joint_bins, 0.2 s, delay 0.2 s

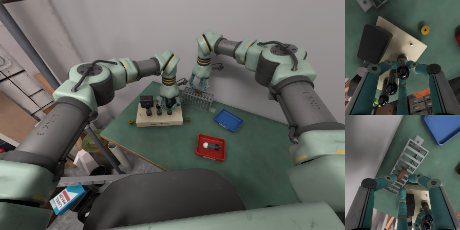R joints 94 21 -106 53 -111 93 35, 662 -213 148, 9 -5 -100, -84 53 -10, 30, tips 0 -23 147, 20 11 146, -20 11 146. L joints 89 -3 -103 53 -111 96 -97, 573 -43 107, -2 -1 -100, -55 -83 2, 21, tips 0 18 145, 14 -9 145, -18 -10 145. Torso joints 437. Base. Head -6 50. Camera 95 -3 608, 64 -7 -77, -11 -99 0

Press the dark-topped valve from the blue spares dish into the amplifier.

128 128 128 128 128 128 128 53 128 128 128 128 128 128 128 128 128 128 128 128 129 128 128 129 42 128 144 136 146 117 140 108 116 139 128 128 128 128 128 128
